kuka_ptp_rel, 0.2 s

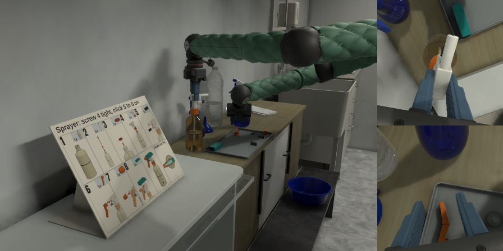R joints 64 4 -83 66 32 -108 -56, 894 57 56, 26 -58 -77, -91 -41 0, 44. L joints 82 41 -84 70 -96 88 -98, 966 366 228, 0 -1 -100, -80 60 0, 17. Torso joints 774. Base. Camera 279 1684 535, 46 -84 -28, -88 -48 0

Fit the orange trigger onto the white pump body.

R: PTP_REL {A1 -0.42, A2 -0.25, A3 -0.22, A4 -0.89, A5 -0.30, A6 0.76, A7 -0.02}
R: GRIP(18.5)
L: GRIP(0.0)
